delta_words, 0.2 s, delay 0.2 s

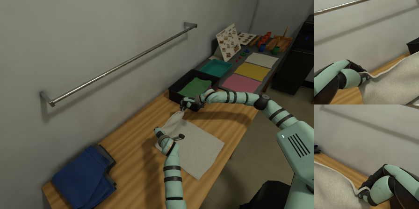R 95 724 723, -51 85 -15, -70 -31 64, 0, tips 11 30 103, 17 36 103, 4 38 104. L -41 723 542, 6 82 56, 68 38 -63, 0, tips 18 -58 97, 17 -71 108, 3 -39 101. Base. Camera 1644, -6 68 73, 100 9 0

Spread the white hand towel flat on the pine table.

R left 27 up 8 away 24 tipaway 2 tipleft 3t506527487i497484490m500492495 L left 35 up 6 away 32 tipaway 3 tipleft 2t500490493i500507500m500503499
